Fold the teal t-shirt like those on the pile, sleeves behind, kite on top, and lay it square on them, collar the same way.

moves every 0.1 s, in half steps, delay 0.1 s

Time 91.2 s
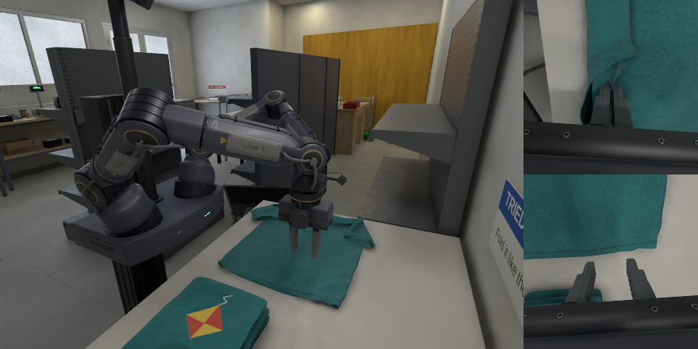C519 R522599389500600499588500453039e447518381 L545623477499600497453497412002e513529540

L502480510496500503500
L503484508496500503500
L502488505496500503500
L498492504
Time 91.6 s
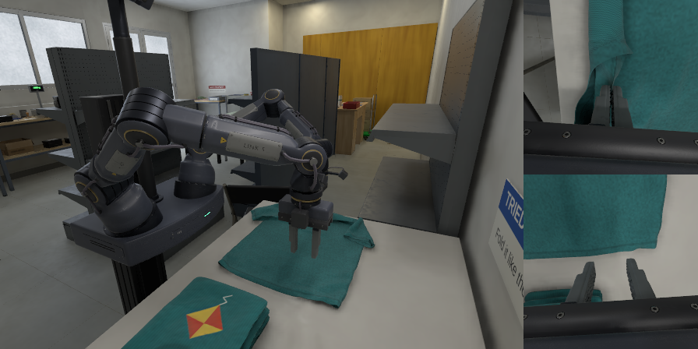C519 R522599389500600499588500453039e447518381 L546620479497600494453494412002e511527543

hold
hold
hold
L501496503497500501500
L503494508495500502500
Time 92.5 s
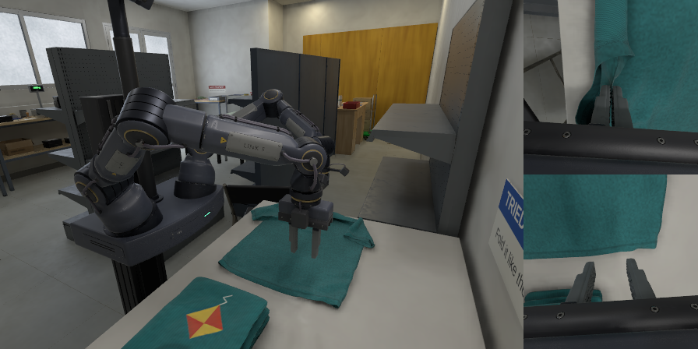C519 R522599389500600499588500453039e447518381 L547618481495599490454488412002e510528547

L508492517488500506500
L508494517488500506500
L508498517488500506500
L509500518488500506500
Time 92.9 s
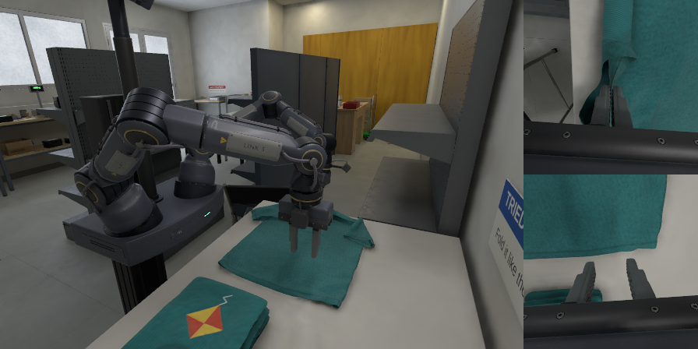C519 R522599389500600499588500453039e447518381 L549616485490598482454479414002e509530553

L508504517488500506500
L505506518488500506500
L505510518488498506500
L506510516488500506500
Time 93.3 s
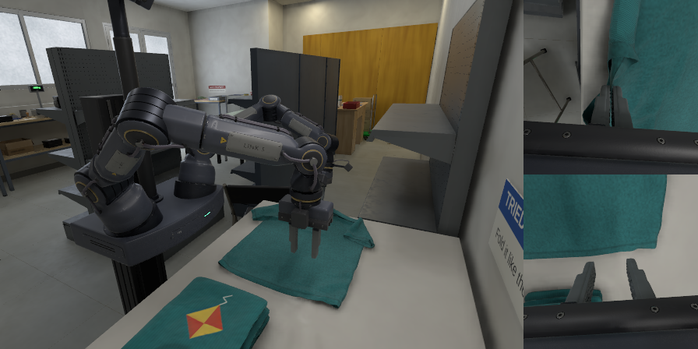C519 R522599389500600499588500453039e447518381 L551617488486595473455470416002e508534557

L506512512488500506500e503548521
L504512511491500505500e503562526
L504512511494500504500e502562523
L503510508494500504500e500554518
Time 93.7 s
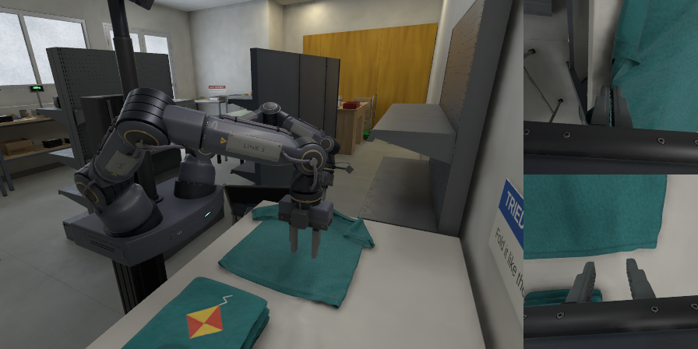C519 R522599389500600499588500453039e447518381 L553620491482592466457461418002e508543563

L501510507e502542510
L499506506497500501500e498530510
L499502502
hold
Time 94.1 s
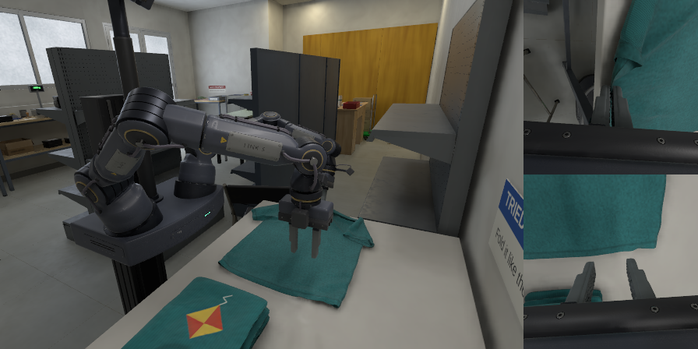C519 R522599389500600499588500453039e447518381 L553622493480591463458458420002e507552566

hold
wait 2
L496498500500500500525
hold
L498498499
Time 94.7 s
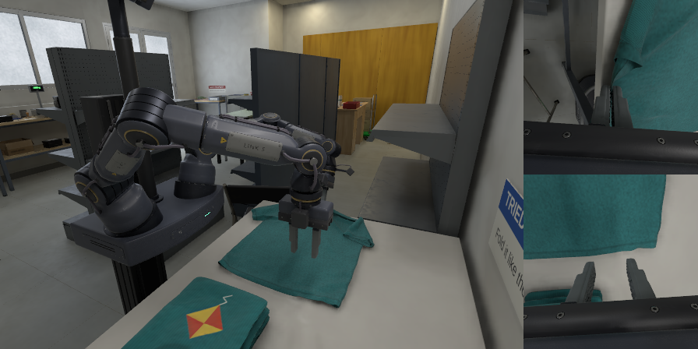C519 R522599389500600499588500453039e447518381 L553623493480591463458458420002e507553566

hold
hold
hold
L497496501
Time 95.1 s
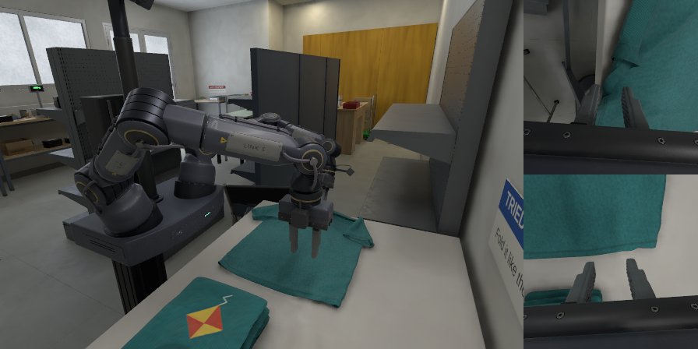C519 R522599389500600499588500453039e447518381 L554623493480591463458458420027e507553566

L500486504503498499500
L504476506505496498500
L505470503510494498500
L505468498512490499500
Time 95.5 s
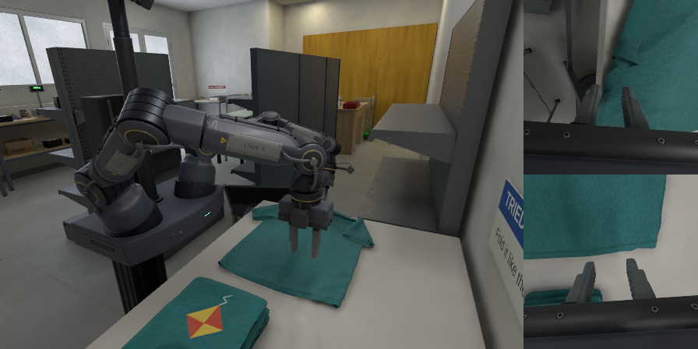C519 R522599389500600499588500453039e447518381 L554620494481591464459459418027e507551566

L508466488514482498500
L509464480519476498500
L509464471519474498500
L508466469519476498506
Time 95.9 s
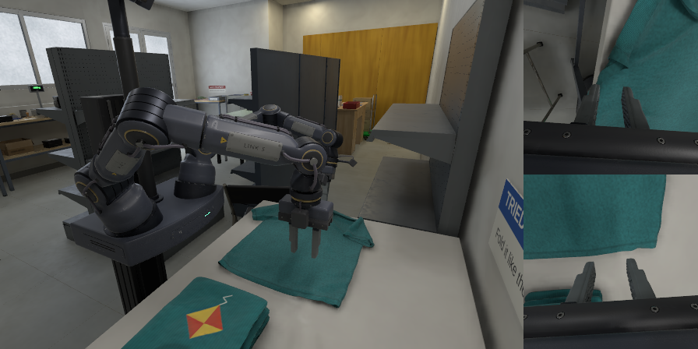C519 R522599389500600499588500453039e447518381 L556613492486595472469469410027e508542561

L510470465519476498500
L509474462519474498500
L509482458514472498500
L510486451512470497500e520494449
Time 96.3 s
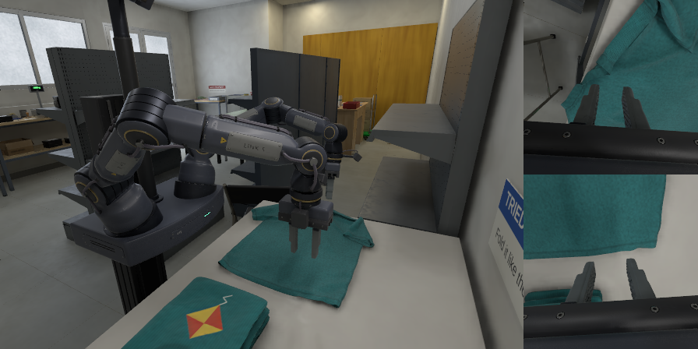C519 R522599389500600499588500453039e447518381 L559607484492599485489484402033e512534549

L510494451510470498500
L511498450508470497500
L511498450510470498500
L509498449510472498500
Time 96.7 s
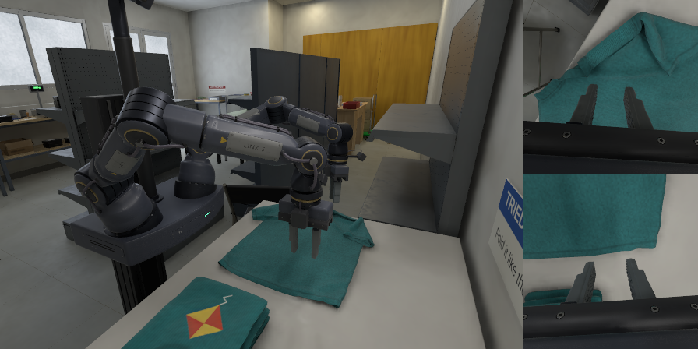C519 R522599389500600499588500453039e447518381 L562606473497600491512491401033e516534537

L509500449511472496500
L511500450511470496500
L510504451508470497500
L510506451505470498500
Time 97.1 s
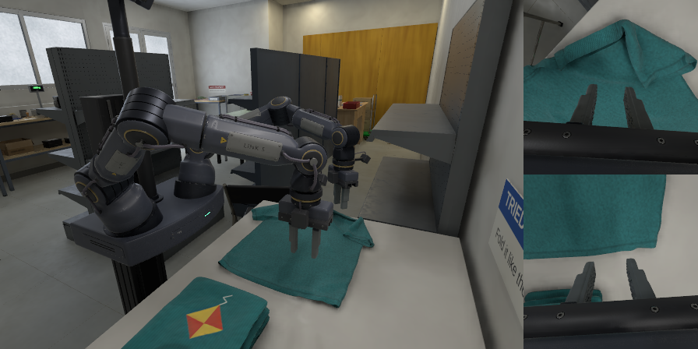C519 R522599389500600499588500453039e447518381 L564606463499600497530498405033e518534527

L510510456503470499500
L511512459500470500500
L508512464500474500500
L506512469500478500500
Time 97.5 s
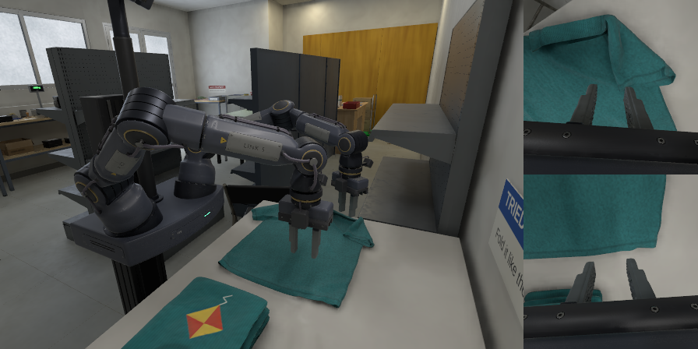C519 R522599388500600499588500453039e447518381 L566609453500600500551500414033e520537515

L504508478499484497500
L503506484499490497500
L502502492500496500500
hold
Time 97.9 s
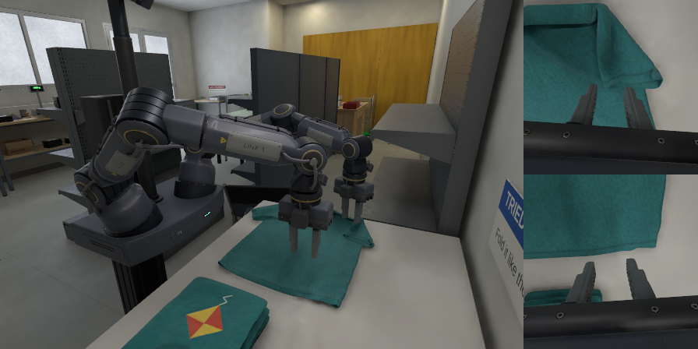C519 R522599388500600499588500453039e447518381 L568611448500600500562500421033e520540509

L497498501500500500500
hold
L497498501
L497504501500496500500
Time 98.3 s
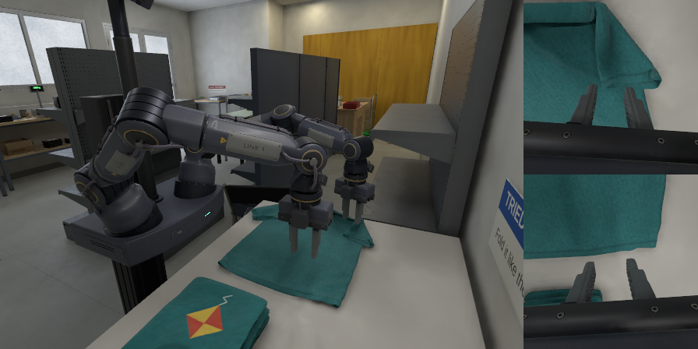C519 R522599388500600499588500453039e447518381 L568611448500600500562500421033e520539509

L497512501500492500500
L496520503500490500500
L498526504500486500500e504518502
L497532505500482500500e505522504
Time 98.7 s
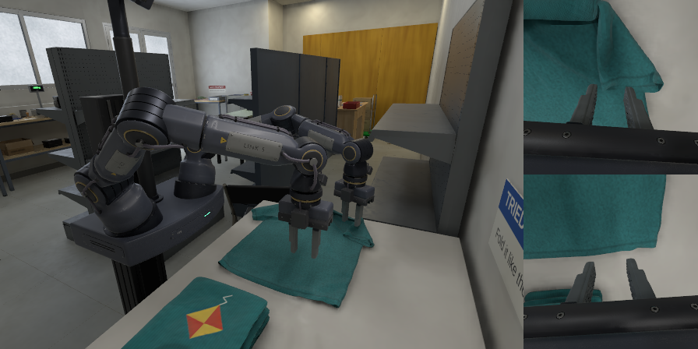C519 R522599388500600499588500453039e447518381 L568614448500600500566500424033e520540509

L497534505501480498500e504520500
L496530505501482498500
L496524503498486499500
L498516504498490499500
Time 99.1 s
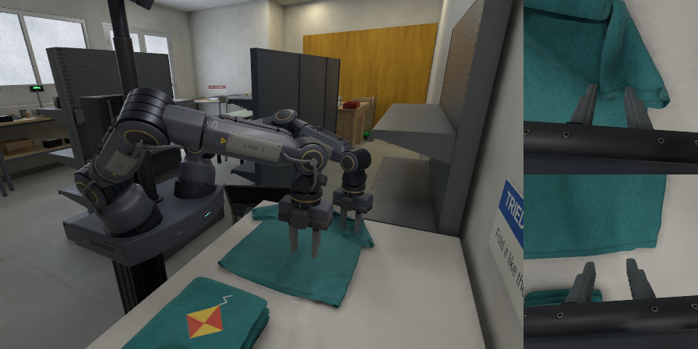C519 R522599388500600499588500453039e447518381 L568621449500600500575500434033e521544510

L498510504500492500500
hold
L497500501
hold
